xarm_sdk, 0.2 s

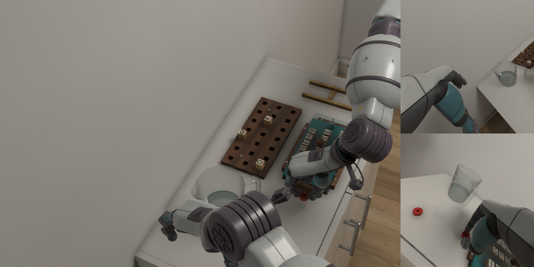R 549 199 48, 2 1 -100, 93 36 3, 6, tips 21 39 153, 24 78 154, 9 54 83. L 537 570 307, 0 1 -100, -100 0 0, 119, tips 22 14 152, 30 -130 154, 6 -130 154. Camera 138 923 1242, 48 -45 -75, -76 -64 -9
right.set_servo_cartesian([548.8, 198.7, 47.5, 178.4, -0.3, 110.8])
right.set_gripper_position(45)
right.move_thumb(21.4, 38.9, 152.9)
right.move_index(23.5, 77.7, 154.4)
right.move_middle(9.1, 53.5, 83.3)
left.set_servo_cartesian([537.4, 570.2, 306.6, -180.0, 0.4, -90.1])
left.set_gripper_position(850)
left.move_thumb(21.5, 13.7, 151.9)
left.move_index(29.9, -129.7, 153.6)
left.move_middle(5.8, -130.2, 154.5)

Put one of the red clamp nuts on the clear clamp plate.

right.set_servo_cartesian([555.0, 187.7, 88.9, 178.3, -0.3, 109.1])
right.set_gripper_position(0)
right.move_thumb(22.3, 46.5, 150.8)
right.move_index(24.6, 70.4, 152.3)
right.move_middle(9.1, 53.4, 79.9)
left.set_servo_cartesian([537.1, 570.1, 306.8, -180.0, 0.5, -90.1])
